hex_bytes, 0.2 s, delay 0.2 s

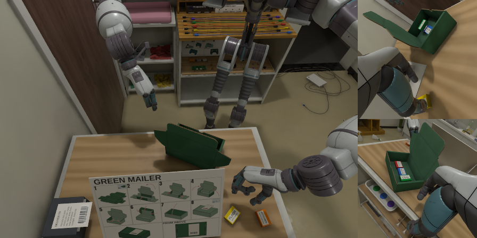R -118 656 598, 13 99 6, 43 0 -90, 36, tips 21 19 153, 22 97 155, 9 55 93. L 234 723 220, -24 92 -30, 85 5 -52, 29, tips 21 -24 153, 22 -92 155, 9 -54 93. Base. Camera 818, 1 79 61, 100 -1 0

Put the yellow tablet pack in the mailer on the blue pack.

800800800800800800B348008008008008008008008008007B681083882D7D887DC18800800800800800800800800800800800800
